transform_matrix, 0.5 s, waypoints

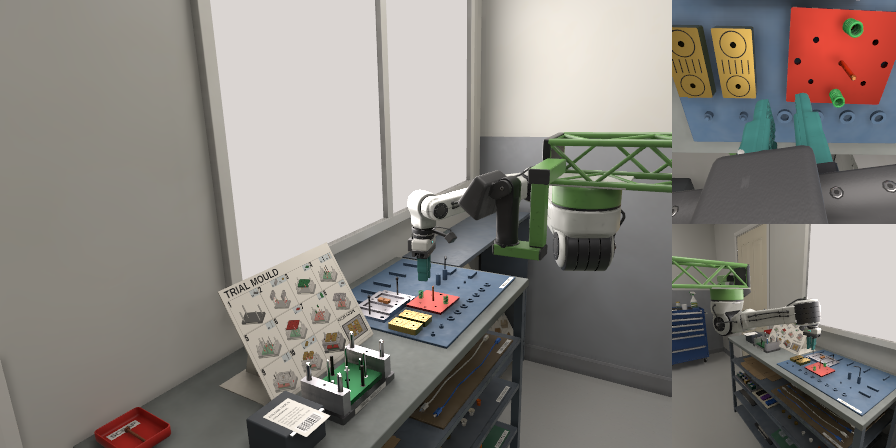R 784 -107 135, 0 0 -100, 19 -98 0, 20. Base. Camera 116 1240 717, 57 -78 -26, -81 -58 -6
matrix: 0.982 0.188 0.001 0.784 0.188 -0.982 0.003 -0.107 0.002 -0.003 -1.000 0.135; gripper: 0.020
base: 0.000 0.000 0.000

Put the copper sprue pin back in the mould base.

matrix: 1.000 -0.010 -0.001 0.791 -0.010 -1.000 -0.004 -0.180 -0.001 0.004 -1.000 0.103
